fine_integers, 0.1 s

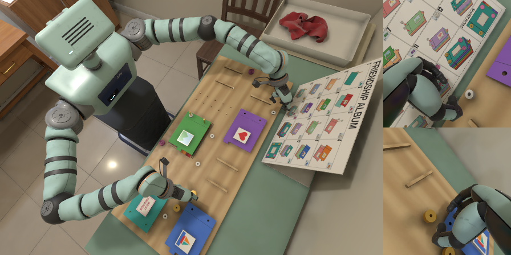R 643 -213 847, 0 1 -100, 100 9 0, 14, tips 14 21 91, 14 58 91, 6 36 62. L 785 285 848, 0 0 -100, -96 29 0, 15, tips 14 -20 90, 14 -59 91, 5 -37 62. Base. Camera 739 -164 1551, -29 24 -93, 84 53 -13
64283,-21347,84706,-21174,-23112,-21,1372,1428,2073,9061,1434,5782,9123,555,3629,6185,78510,28498,84827,-18726,25220,-34,1515,1420,-2024,9030,1418,-5901,9118,481,-3698,6236,0,0,0

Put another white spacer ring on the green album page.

66849,-25729,84428,-21526,-22889,-46,1384,1417,2072,9062,1433,5858,9148,556,3650,6160,78513,28485,84830,-18729,25222,-42,1550,1443,-1936,9046,1428,-5921,9098,481,-3709,6238,4,-17,1
